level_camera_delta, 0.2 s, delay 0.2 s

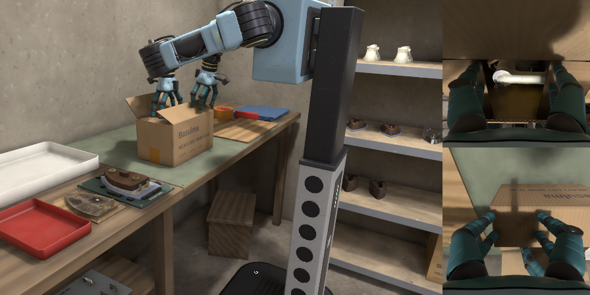R -63 280 1308, -16 98 9, -48 0 -88, 64, tips 19 -40 131, 19 40 131, -19 41 131, -19 -40 131. L -198 311 1286, 0 100 0, 48 0 87, 112, tips 19 66 130, 19 -66 131, -19 -66 131, -19 67 131. Base. Camera 472, 1 33 94, 100 -3 0

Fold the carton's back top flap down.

R490522505493501487501t500500500i500500500m500499500r500501501 L499502500500500500500t500500501i500500500m500499500r500499500 B500500500
